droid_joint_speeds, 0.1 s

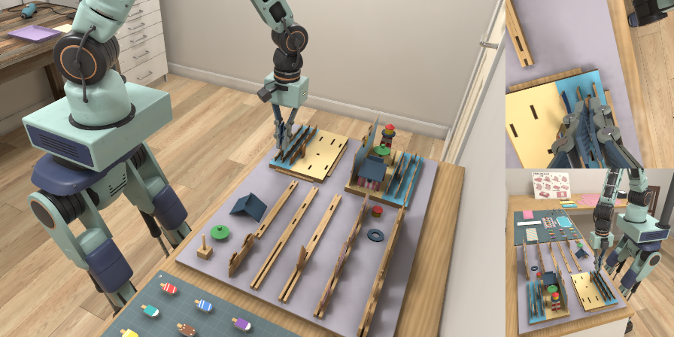R joints -26 32 13 116 -12 34 -43, 378 262 84, 0 0 -100, -100 0 0, 2. Torso joints 374. Base. Camera 718 -564 662, -37 71 -60, 88 47 1

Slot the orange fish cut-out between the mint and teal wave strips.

[-0.02, 0.05, -0.01, -0.02, -0.02, -0.04, 0.02, 1.00, 0.000, 0.000, 0.000, 0.00]
